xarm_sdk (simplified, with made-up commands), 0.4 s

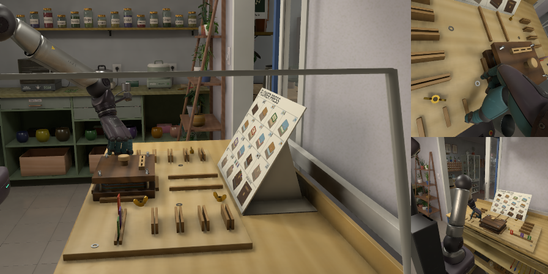R 480 177 53, -14 15 -98, 67 -72 -21, 60, tips 15 -3 124, 15 100 125, 6 44 74, -10 40 66, -21 39 60. Base. Camera 615 -1172 427, 10 97 -23, 99 -11 -1
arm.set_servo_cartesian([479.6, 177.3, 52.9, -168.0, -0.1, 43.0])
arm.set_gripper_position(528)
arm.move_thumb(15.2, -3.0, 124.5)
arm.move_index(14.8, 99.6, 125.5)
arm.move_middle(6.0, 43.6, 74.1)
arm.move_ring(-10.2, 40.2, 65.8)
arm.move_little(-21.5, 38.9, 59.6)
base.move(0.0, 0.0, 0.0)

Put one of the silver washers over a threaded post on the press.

arm.set_servo_cartesian([485.7, 170.9, 54.2, -172.0, -0.5, 61.6])
arm.set_gripper_position(283)
arm.move_thumb(16.2, 16.2, 106.5)
arm.move_index(15.7, 79.9, 109.3)
arm.move_middle(6.3, 43.7, 74.8)
arm.move_ring(-10.2, 40.5, 65.6)
arm.move_little(-21.5, 39.3, 59.6)
